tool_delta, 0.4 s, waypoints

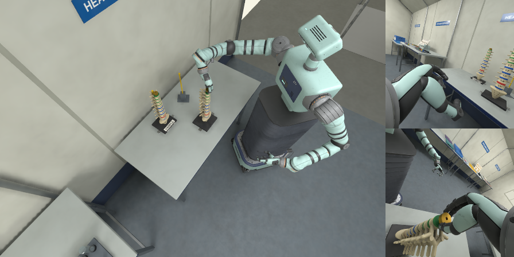R 59 956 764, 0 100 0, 37 0 -93, 21, tips 12 20 105, 20 54 106, 6 54 105. L 381 1184 430, -56 39 73, 83 20 53, 34, tips 13 -7 93, 13 -72 93, 5 -37 62. Base. Camera 2056, -3 89 46, 100 4 0

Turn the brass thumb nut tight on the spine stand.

R500499500501500586483t502521494i498490497m499493496 L501500501500500500501t501500500i500500500m500500500 B500500500
